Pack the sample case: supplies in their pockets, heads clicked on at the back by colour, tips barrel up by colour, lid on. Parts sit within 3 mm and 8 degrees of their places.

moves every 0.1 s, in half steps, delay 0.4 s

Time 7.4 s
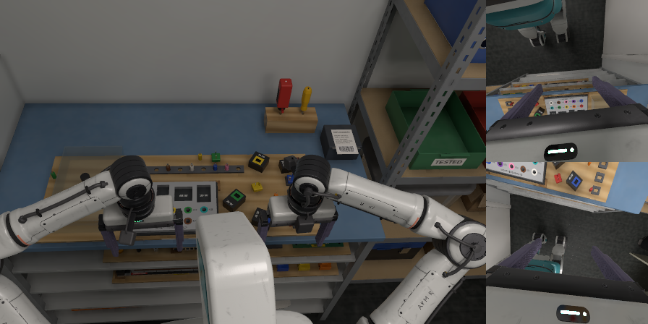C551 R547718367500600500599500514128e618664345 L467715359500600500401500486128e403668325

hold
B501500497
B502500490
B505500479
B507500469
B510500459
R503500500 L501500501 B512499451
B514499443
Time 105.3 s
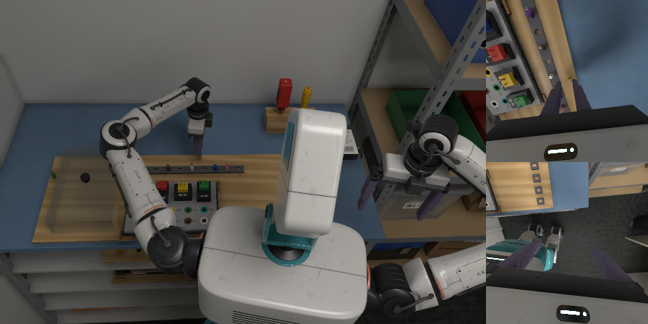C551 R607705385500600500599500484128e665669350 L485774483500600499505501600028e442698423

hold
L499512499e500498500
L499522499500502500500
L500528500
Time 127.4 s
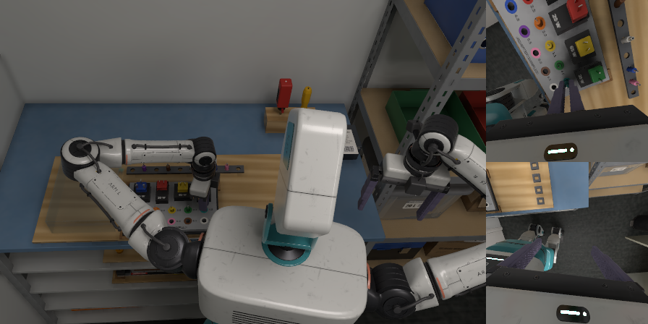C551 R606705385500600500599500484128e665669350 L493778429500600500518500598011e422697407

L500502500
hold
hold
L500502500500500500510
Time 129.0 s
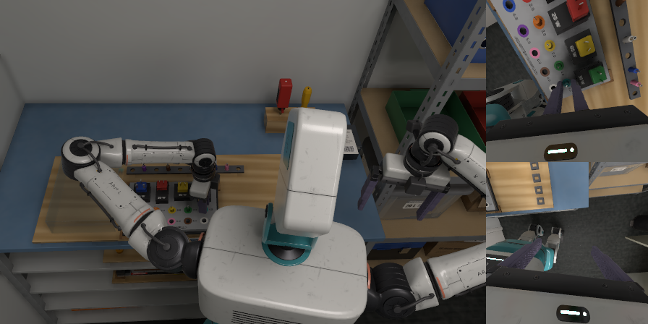C551 R606705385500600500599500484128e665669350 L493778429500600500518500598021e422696407

L515500598500532500500
L515514598500532500500
L514524600503534500500e551510543
L514530591503532500500e548512537
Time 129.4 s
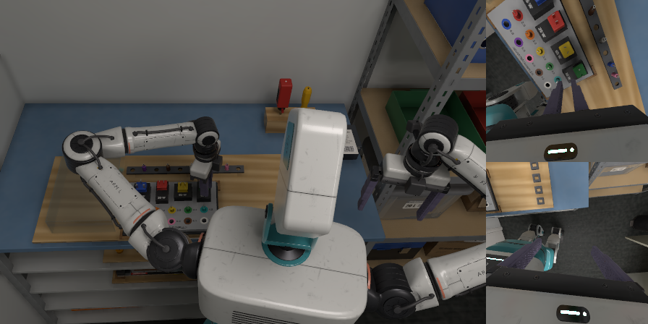C551 R606705385500600500599500484128e665669350 L495765442500600500533500594022e428691412

L510536575503526500500e543516531
L508536553503516500500
L503534527503508500500
L501526510
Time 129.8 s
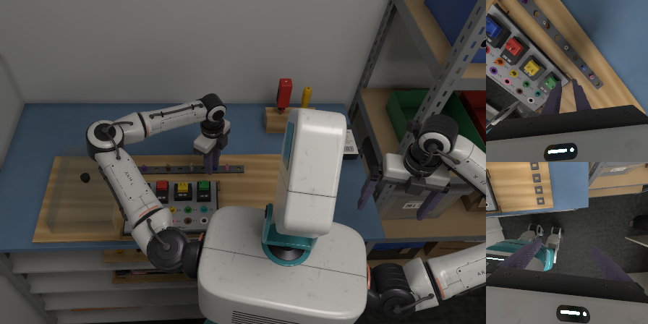C551 R606705385500600500599500484128e665669350 L498768461500600499554501584027e437693419

L500514503
hold
hold
hold
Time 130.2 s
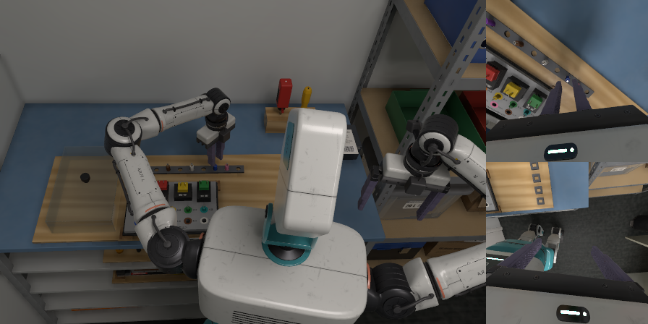C551 R607705385500600500599500484128e665669350 L500775473500600499565501576027e444696424

L500512500
L501522501
L501530501
L500530500
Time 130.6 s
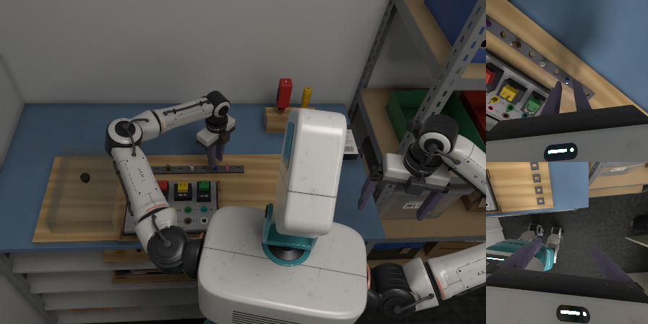C551 R606705385500600500599500484128e665669350 L500777473500600500565500576027e444697425

L500522500
L501512499
hold
L500500500
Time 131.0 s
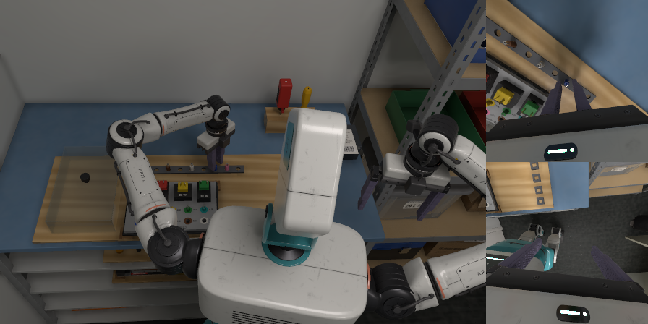C551 R606705385500600500599500484128e665669350 L500783473500600500565500576027e444700425

L499500501500502500473
hold
hold
hold
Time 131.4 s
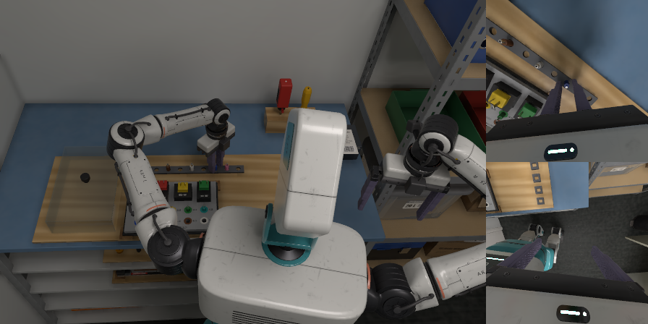C551 R606705385500600500599500484128e665669350 L500784473500600500565500576027e445701425

hold
hold
hold
hold
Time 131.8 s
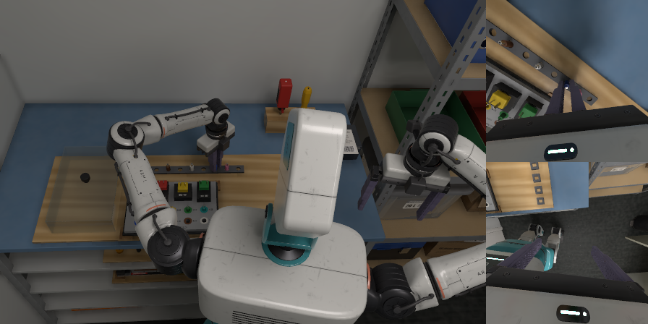C551 R606705385500600500599500484128e665669350 L500784473500600500565500576012e445701425

L500484500
L499468499
L489458488
L477454475e467476476
L459448456e449474463
L441450440e432480448
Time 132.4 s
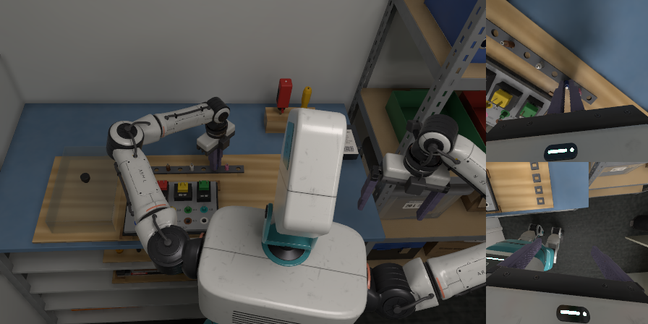C551 R606705385500600500599500484128e665669350 L500782473500600500565500576012e444700425

L433454431e424490437
L432458430e429496432
L432468430e434504430
L430482428
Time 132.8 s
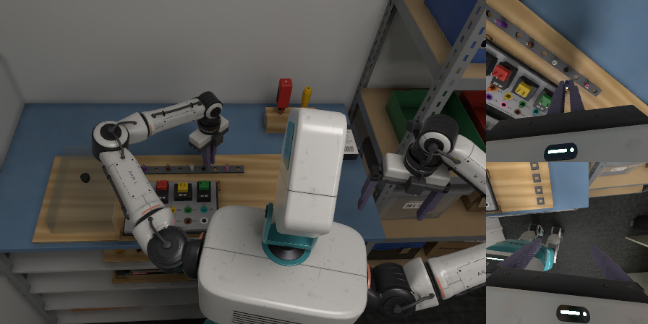C551 R607705385500600500599500484128e665669350 L493771466500600501565499576012e437695420

L430496428
L430506428
L430514428
L432520430
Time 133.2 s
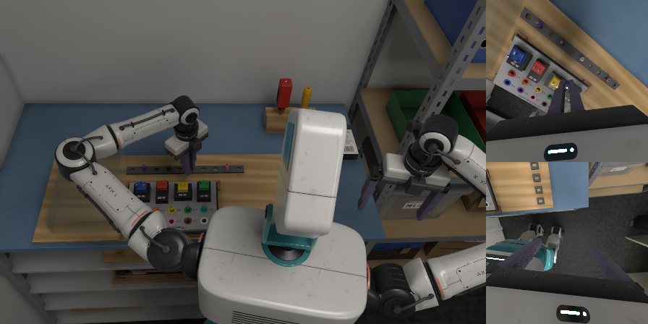C551 R607705385500600500599500484128e665670350 L478763451500600501565499576012e421695405

L432522430
L432524430
L436526434
L443528441
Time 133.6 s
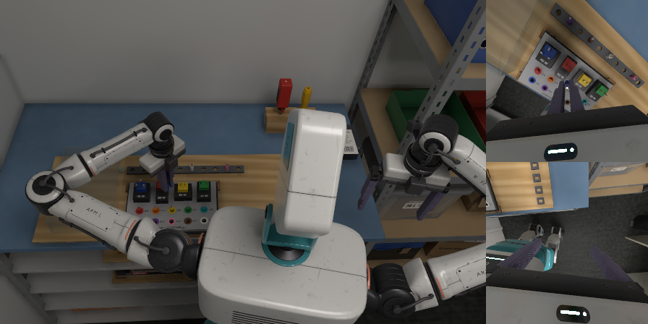C551 R606705385500600500599500484128e665670350 L463765435500600501565499576012e409703386

L460526460
L478524477e503524462
L490522490
L497518497
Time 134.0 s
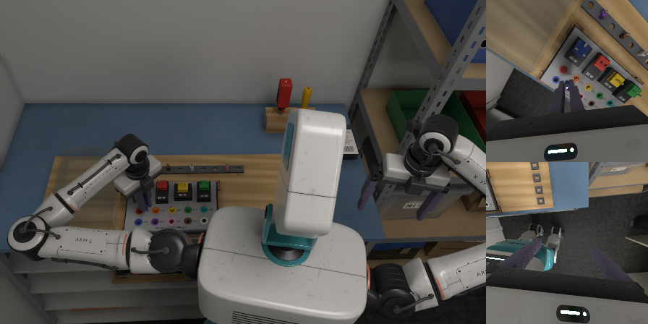C551 R606705385500600500599500484128e665670350 L448770420500600501565499576012e403715364

L500512500
hold
L500502500
hold
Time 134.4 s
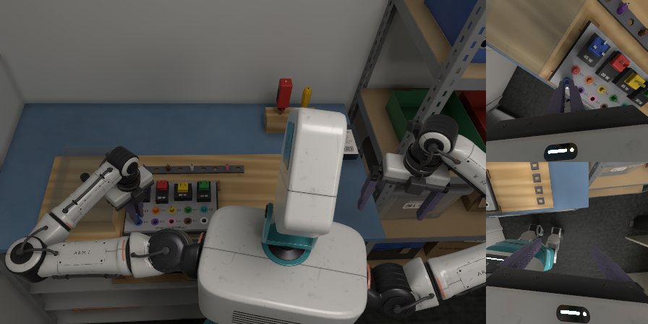C551 R606705385500600500599500484128e665669350 L444775415500600500566500576012e403720353

L500500500
hold
hold
L500502500
